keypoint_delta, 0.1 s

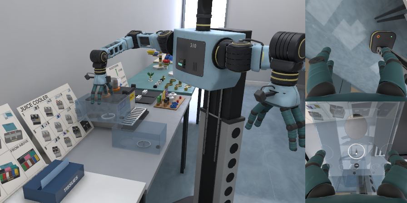R -254 453 1334, 4 100 -2, 30 0 96, 112, tips 19 -75 125, 19 77 124, -19 78 124, -19 -75 125. L 318 299 627, 0 100 0, -50 0 87, 112, tips 19 66 131, 19 -66 131, -19 -66 131, -19 66 131. Base. Camera 677, 1 33 94, 100 -2 0

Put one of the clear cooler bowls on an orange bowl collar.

R513492496486501503486501503t500530508i500452509m500448509r500546508 L500500500500500500500500500 B500500500
